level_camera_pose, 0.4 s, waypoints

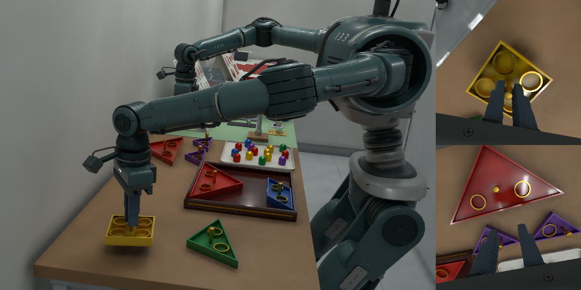R -84 394 1424, 0 100 0, 12 0 99, 28. L -142 444 817, 0 100 -1, -46 0 89, 12. Base. Camera 517, 2 32 95, 100 -8 0
R479598606500600500512500599028 L464611454500600499454500589012 B500500500

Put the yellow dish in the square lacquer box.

L476601471500600499446501584000
